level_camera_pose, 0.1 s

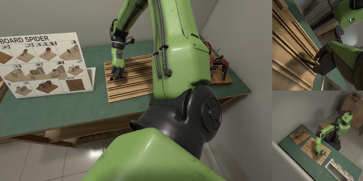R -113 460 400, -38 92 -11, 24 -2 -97, 20, tips 15 29 124, 24 64 126, 6 65 125, -10 40 66. Base. Head -52 58. Camera 527, 0 85 53, 100 0 0
R472615350462592489524498403020t500500500i500500500m500500500r500500500 B500500500 E500500

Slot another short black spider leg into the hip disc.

R472618350463592490525499403021
